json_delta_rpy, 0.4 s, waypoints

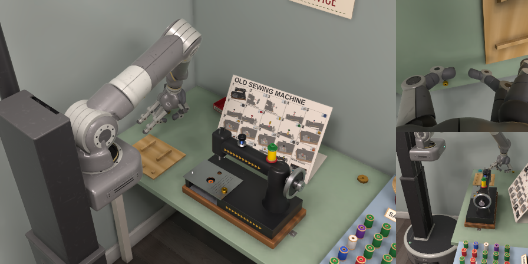R 621 296 66, 1 22 -97, -95 30 6, 25, tips 0 -25 158, 30 125 157, 0 23 160, -30 123 158. Base. Camera -517 -943 1321, 57 54 -62, 67 -74 -2

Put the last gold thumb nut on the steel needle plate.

{"arm": {"position": {"x": 95.8, "y": 106.3, "z": -21.8}, "rotation": {"roll": -1.3, "pitch": -3.1, "yaw": 13.1}, "thumb": {"thumb_x": 0.0, "thumb_y": -0.6, "thumb_z": 0.2}, "index": {"index_x": 0.0, "index_y": 0.1, "index_z": -0.1}, "middle": {"middle_x": 0.0, "middle_y": -0.1, "middle_z": 0.1}, "ring": {"ring_x": 0.0, "ring_y": 1.8, "ring_z": -1.3}}, "base": {"forward": 0.1, "left": 0.0, "turn_left": 0.0}}
